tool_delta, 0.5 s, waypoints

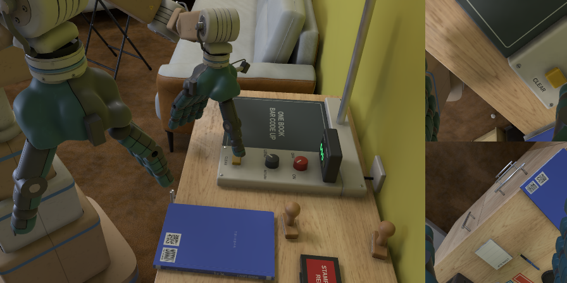R -169 392 387, 0 100 0, 78 0 62, 156, tips 0 -96 181, 43 93 184, 14 93 184, -14 93 184, -43 93 184. L -6 603 782, -7 99 -10, 70 -2 -71, 156, tips 0 97 180, 43 -93 183, 14 -93 183, -14 -93 183, -43 -93 183. Camera 681, 0 63 77, 100 0 0

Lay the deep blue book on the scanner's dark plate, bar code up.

R500500500 L494504484500500500500t500500500
